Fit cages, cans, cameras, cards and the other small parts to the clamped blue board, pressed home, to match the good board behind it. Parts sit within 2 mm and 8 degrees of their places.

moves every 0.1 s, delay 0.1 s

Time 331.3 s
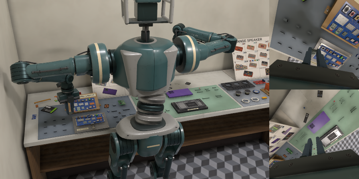C529 R568681668500600500597500477015e629632624 L415722589500600501588500548017e381633530

L525513486500513499500
L517514491499510499500
L509513495499506500500
L503510498500503500500
L500506499
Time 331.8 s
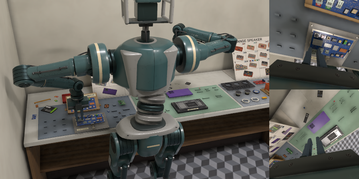C529 R568681668500600500597500477015e629632624 L427729582500600500596500528017e381639534

hold
hold
hold
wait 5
L500502501
L500505502
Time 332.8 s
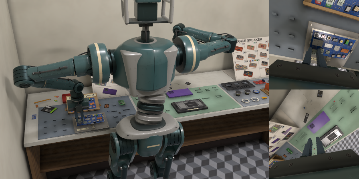C529 R568681668500600500597500477015e629632624 L427730582500600501596499527017e381639534

L500506501
L499506500
L500504500
L500503500
L500502500
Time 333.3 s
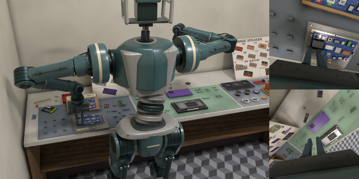C529 R568681668500600500597500477015e629632624 L427733583500600501596499527017e381641535

L500502500
hold
hold
hold
L499500500500500500503
hold
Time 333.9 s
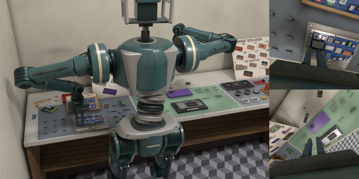C529 R568681668500600500597500477015e629632624 L427734583500600501596499527017e381641536

hold
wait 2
L500498500
L500496499
L501497498
L502499496
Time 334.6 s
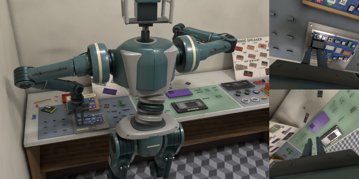C529 R568681668500600500597500477015e629632624 L427733583500600501596499527020e381640535

hold
hold
hold
L500500500500500500480
hold
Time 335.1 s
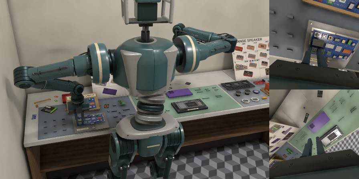C529 R568681668500600500597500477015e629632624 L427733582500600501596499527019e381640535

hold
hold
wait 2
L500501500
L500503500
L500505500
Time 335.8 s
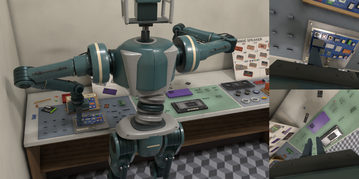C529 R568681668500600500597500477015e629632624 L427733582500600501596499527000e381640535

L500506500
L500508500
L500510499
L500512499
L500513499
L500514499
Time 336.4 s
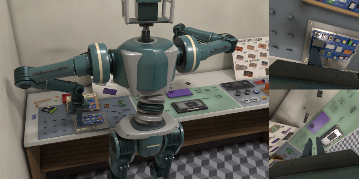C529 R568681668500600500597500477015e629632624 L427734582500600501596500527000e381641535

hold
L500512499
L500509499
L500504499
L500500499
L501498496500500500519
L503497489
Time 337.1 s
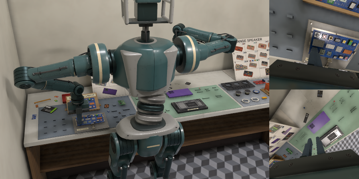C529 R568681668500600500597500477015e629632624 L427733581500600501596500527000e381641535

L503498487
hold
L501502498
L500504500
L500505500
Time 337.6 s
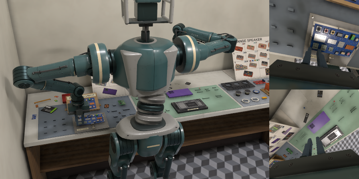C529 R568681668500600500597500477015e629632624 L428733577500600501596500527019e382639533

hold
L500503501500500500496
hold
L500502500
hold
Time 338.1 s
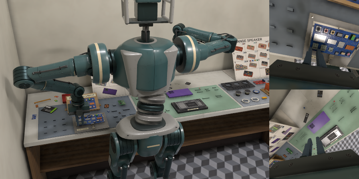C529 R568681668500600500597500477015e629632624 L429734578500600501596500527015e382639533

hold
hold
L500500500
L500499500
hold
L500499501
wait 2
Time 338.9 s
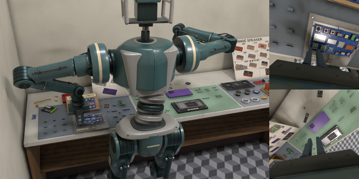C529 R568681668500600500597500477015e629632624 L429733578500600501596500527015e382639533

hold
hold
hold
L500500500500500500505
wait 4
L500498500
hold
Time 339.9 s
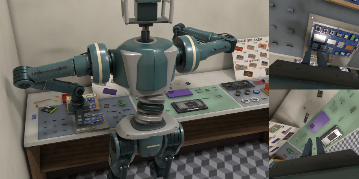C529 R568681668500600500597500477015e629632624 L429733578500600501596500527020e382639533

hold
hold
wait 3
L500501500500500497500
L500502500501500494500
L499503500502500495500
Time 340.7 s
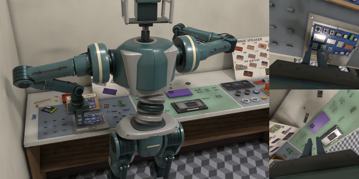C529 R568681668500600500597500477015e629632624 L429733578503600501596497527020e382639532

hold
L500502500
hold
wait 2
L499500499
hold
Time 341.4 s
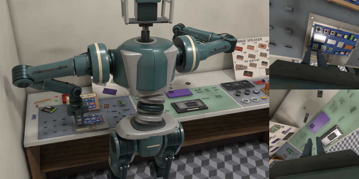C529 R568681668500600500597500477015e629632624 L428734578506600503596493527020e382637531

hold
L500501500499500501500
L500501500499500502500
L500500501499500503500
L500500501499500503500
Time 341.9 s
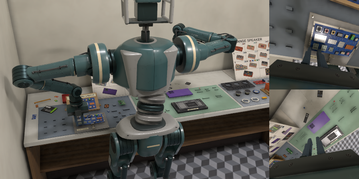C529 R568681668500600500597500477015e629632624 L428734578505600502596495527020e382638531

L500500501499500503500
L500500500
hold
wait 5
L501500500500500500495
hold
